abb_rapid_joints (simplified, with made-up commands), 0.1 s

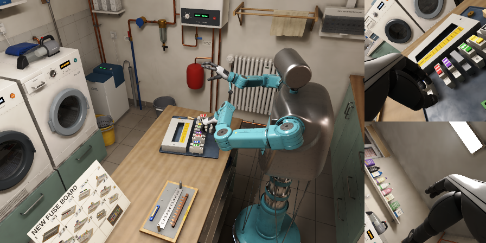R joints 37 61 -35 135 -29 -49 63, 529 -258 1294, 97 -11 -22, 25 32 91, 96, tips 15 -12 123, 21 106 124, 4 106 125. L joints 71 -4 -87 84 30 -96 95, 465 -84 974, 0 0 -100, -99 -17 0, 23, tips 15 -28 125, 21 -66 126, 4 -66 126. Torso joints 389. Base. Camera 184 1220 2014, 27 -77 -58, -95 -31 -3
T_ROB_R: MoveAbsJ [37.4,61.3,-34.7,135.2,-29.4,-49.5,63.2], v10, fine, tool0;
T_ROB_R: g_MoveTo 96.0;
T_ROB_R: Set_thumb [15.1,-12.1,123.1];
T_ROB_R: Set_index [21.2,105.7,124.2];
T_ROB_R: Set_middle [4.1,106.4,125.3];
T_ROB_L: MoveAbsJ [70.6,-3.9,-87.1,84.4,29.6,-95.8,94.5], v10, fine, tool0;
T_ROB_L: g_MoveTo 23.5;
T_ROB_L: Set_thumb [14.9,-27.6,124.7];
T_ROB_L: Set_index [21.4,-66.2,125.6];
T_ROB_L: Set_middle [4.1,-66.1,125.6];
Set_torso [388.8];
Set_base [0.0,0.0,0.0];

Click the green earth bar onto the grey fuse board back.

T_ROB_R: MoveAbsJ [37.9,60.8,-35.1,135.0,-29.3,-49.6,62.7], v400, fine, tool0;
T_ROB_R: Set_thumb [15.0,-12.0,123.1];
T_ROB_R: Set_index [21.2,105.6,124.3];
T_ROB_R: Set_middle [4.0,106.3,125.3];
T_ROB_L: MoveAbsJ [70.6,-3.6,-87.0,84.5,29.6,-95.5,94.5], v400, fine, tool0;
T_ROB_L: g_MoveTo 23.7;
T_ROB_L: Set_thumb [14.6,-27.2,124.0];
T_ROB_L: Set_index [21.4,-66.2,125.7];
T_ROB_L: Set_middle [4.1,-66.0,125.6];
Set_base [-14.1,-42.6,-1.7];
